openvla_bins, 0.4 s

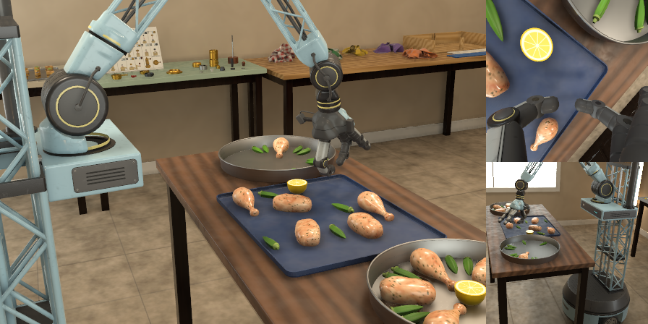R 252 15 1604, 16 87 46, 61 -45 65, 26, tips 0 -26 158, 30 125 157, 0 23 160, -30 123 158. Base. Camera 604, -3 -95 -31

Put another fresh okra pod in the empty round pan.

130 156 61 127 150 135 42 128 128 128 128 128 128 128 128 128 128 128 128 128 128 128
